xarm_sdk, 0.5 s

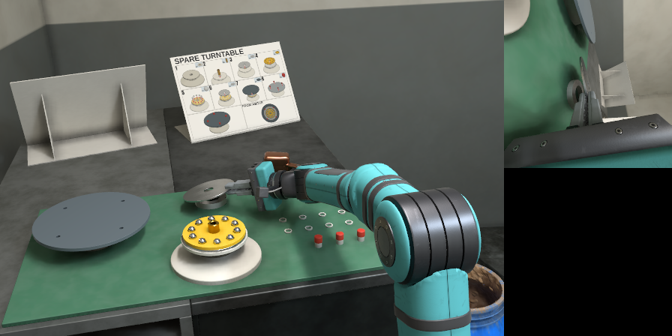R 911 24 77, 71 66 -22, 17 15 97, 4. Camera -316 416 701, 86 -31 -41, -37 -93 -5
arm.set_servo_cartesian([910.6, 23.9, 76.6, 103.0, -0.1, 132.8])
arm.set_gripper_position(29)

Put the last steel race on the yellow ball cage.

arm.set_servo_cartesian([807.0, 49.1, 109.8, 97.0, 0.2, 133.2])
arm.set_gripper_position(0)
